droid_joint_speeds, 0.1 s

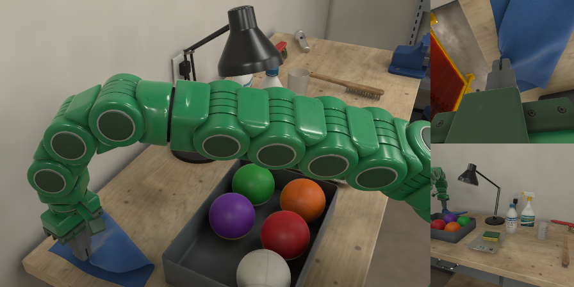R joints 12 21 -20 4 18 32 33, 786 260 69, 1 0 -100, -11 -99 0, 2. Camera 302 620 703, 38 -72 -58, -89 -46 -1

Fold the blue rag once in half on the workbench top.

[0.17, -0.05, -0.12, 0.02, 0.18, 0.01, -0.58, 0.96]
